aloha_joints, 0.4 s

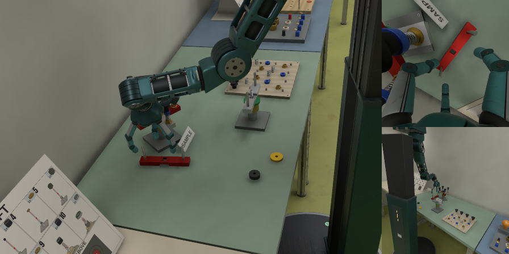R joints -14 25 63 -42 -99 -77, 501 17 82, 0 -6 -100, 3 100 -6, 87, tips 0 -23 152, 62 36 152, -52 30 153. Torso joints 813. Base. Camera 209 1030 877, 14 -80 -59, -99 -8 -12
[-0.237, 0.438, 1.093, -0.739, -1.728, -1.348, 0.59, 0.000, -0.023, 0.152, 0.062, 0.036, 0.152, -0.052, 0.030, 0.153, 0.813, 0.000, 0.000, 0.000]

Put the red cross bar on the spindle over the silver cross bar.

[-0.238, 0.489, 0.836, -0.729, -1.575, -1.209, 0.58, 0.000, -0.023, 0.152, 0.061, 0.036, 0.152, -0.052, 0.030, 0.153, 0.813, 0.000, 0.000, 0.000]
